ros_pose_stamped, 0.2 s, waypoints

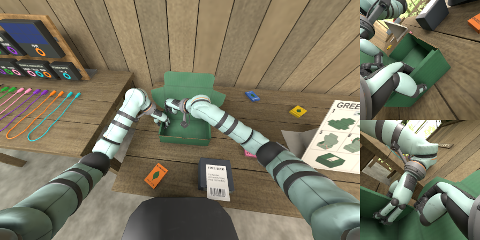R 550 63 111, 25 35 -90, 52 74 43, 0, tips 18 37 67, 14 41 105, 5 36 62. L 511 95 34, 0 5 -100, 9 99 5, 3, tips 14 -36 102, 19 -51 104, 4 -52 104. Base. Head 0 44. Camera 153 1 558, 61 0 -80, 0 -100 0
right_pose: {position: {x: 0.5504, y: 0.0626, z: 0.1113}, orientation: {x: 0.296, y: 0.929, z: 0.210, w: 0.068}}
right_gripper: {position: 0.0000}
right_thumb: {thumb_x: 0.0176, thumb_y: 0.0370, thumb_z: 0.0675}
right_index: {index_x: 0.0144, index_y: 0.0406, index_z: 0.1047}
right_middle: {middle_x: 0.0051, middle_y: 0.0364, middle_z: 0.0624}
left_pose: {position: {x: 0.5111, y: 0.0948, z: 0.0338}, orientation: {x: 0.045, y: 0.999, z: 0.026, w: 0.001}}
left_gripper: {position: 0.0032}
left_thumb: {thumb_x: 0.0139, thumb_y: -0.0357, thumb_z: 0.1024}
left_index: {index_x: 0.0187, index_y: -0.0512, index_z: 0.1043}
left_middle: {middle_x: 0.0042, middle_y: -0.0519, middle_z: 0.1038}
base: {forward: 0.0000, left: 0.0000, turn_left: 0.000}
head: {pan: 0.001, tilt: 0.766}

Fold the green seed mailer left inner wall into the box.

right_pose: {position: {x: 0.5555, y: 0.0755, z: 0.0914}, orientation: {x: 0.297, y: 0.929, z: 0.210, w: 0.070}}
right_thumb: {thumb_x: 0.0181, thumb_y: 0.0369, thumb_z: 0.0671}
right_index: {index_x: 0.0141, index_y: 0.0406, index_z: 0.1047}
right_middle: {middle_x: 0.0051, middle_y: 0.0363, middle_z: 0.0631}
left_pose: {position: {x: 0.5110, y: 0.0948, z: 0.0338}, orientation: {x: 0.045, y: 0.999, z: 0.027, w: 0.000}}
left_gripper: {position: 0.0000}
left_thumb: {thumb_x: 0.0187, thumb_y: -0.0672, thumb_z: 0.0816}
left_index: {index_x: 0.0162, index_y: -0.0297, index_z: 0.0943}
left_middle: {middle_x: 0.0039, middle_y: -0.0425, middle_z: 0.1001}
